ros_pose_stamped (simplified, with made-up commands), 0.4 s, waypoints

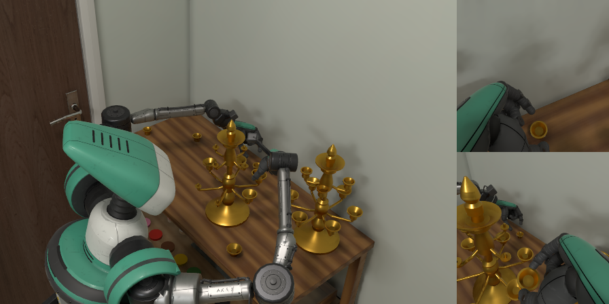R 518 54 265, -28 42 -86, 81 59 2, 19, tips 15 23 124, 15 69 125, 6 45 64, -10 42 57, -22 41 52. L 665 350 89, 10 -48 -87, -99 -16 -2, 29, tips 15 -16 124, 15 -77 125, 6 -44 74, -10 -40 66, -21 -39 60. Base. Camera -166 -1066 1336, 36 71 -61, 90 -43 4
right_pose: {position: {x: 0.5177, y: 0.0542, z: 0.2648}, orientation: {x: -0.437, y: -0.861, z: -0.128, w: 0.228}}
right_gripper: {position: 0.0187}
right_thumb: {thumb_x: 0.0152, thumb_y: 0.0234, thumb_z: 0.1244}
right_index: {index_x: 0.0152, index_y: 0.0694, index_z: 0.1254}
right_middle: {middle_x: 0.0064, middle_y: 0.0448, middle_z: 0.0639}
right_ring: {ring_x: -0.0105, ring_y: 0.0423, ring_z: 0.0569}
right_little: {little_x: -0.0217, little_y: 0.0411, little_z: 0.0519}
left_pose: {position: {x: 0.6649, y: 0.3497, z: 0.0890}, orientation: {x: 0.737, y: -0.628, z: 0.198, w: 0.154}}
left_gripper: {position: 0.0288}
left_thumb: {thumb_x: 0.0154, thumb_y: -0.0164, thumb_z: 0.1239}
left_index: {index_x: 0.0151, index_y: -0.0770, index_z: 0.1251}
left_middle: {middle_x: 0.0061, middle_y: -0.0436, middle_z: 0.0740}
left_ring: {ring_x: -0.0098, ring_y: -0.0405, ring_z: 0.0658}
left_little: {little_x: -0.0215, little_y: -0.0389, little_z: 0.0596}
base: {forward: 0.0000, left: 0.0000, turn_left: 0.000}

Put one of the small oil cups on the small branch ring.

right_pose: {position: {x: 0.5277, y: 0.1164, z: 0.2835}, orientation: {x: -0.432, y: -0.864, z: -0.132, w: 0.223}}
right_gripper: {position: 0.0036}
right_thumb: {thumb_x: 0.0154, thumb_y: 0.0304, thumb_z: 0.1226}
right_index: {index_x: 0.0162, index_y: 0.0615, index_z: 0.1238}
right_middle: {middle_x: 0.0064, middle_y: 0.0449, middle_z: 0.0639}
right_ring: {ring_x: -0.0107, ring_y: 0.0425, ring_z: 0.0565}
right_little: {little_x: -0.0208, little_y: 0.0402, little_z: 0.0527}
left_pose: {position: {x: 0.6881, y: 0.3480, z: 0.0739}, orientation: {x: 0.756, y: -0.601, z: 0.212, w: 0.149}}
left_gripper: {position: 0.0289}
left_thumb: {thumb_x: 0.0155, thumb_y: -0.0163, thumb_z: 0.1239}
left_index: {index_x: 0.0152, index_y: -0.0769, index_z: 0.1249}
left_middle: {middle_x: 0.0063, middle_y: -0.0439, middle_z: 0.0733}
left_ring: {ring_x: -0.0096, ring_y: -0.0405, ring_z: 0.0653}
left_little: {little_x: -0.0213, little_y: -0.0389, little_z: 0.0597}
base: {forward: -0.0002, left: -0.0001, turn_left: -0.001}
